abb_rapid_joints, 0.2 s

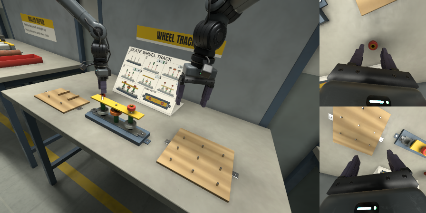R joints 84 59 -119 117 -60 -17 114, 351 -305 1038, 0 0 -100, -49 87 0, 80. L joints 67 26 -117 73 -49 -9 104, 460 199 894, 0 0 -100, 56 83 0, 49. Torso joints 659. Base. Camera -109 -365 1255, 82 30 -49, 41 -90 14
T_ROB_R: MoveAbsJ [84.2,59.2,-119.5,116.6,-59.7,-17.3,114.2], vmax, fine, tool0;
T_ROB_R: g_MoveTo 79.7;
T_ROB_L: MoveAbsJ [67.3,26.1,-116.8,73.1,-49.1,-9.5,104.4], vmax, fine, tool0;
T_ROB_L: g_MoveTo 49.2;
Set_torso [659.3];
Set_base [0.0,0.0,0.0];

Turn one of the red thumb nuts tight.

T_ROB_R: MoveAbsJ [84.2,56.2,-119.6,118.5,-60.4,-18.5,105.5], vmax, fine, tool0;
T_ROB_R: g_MoveTo 48.7;
T_ROB_L: MoveAbsJ [65.1,24.5,-117.0,69.1,-47.4,-8.9,102.8], vmax, fine, tool0;
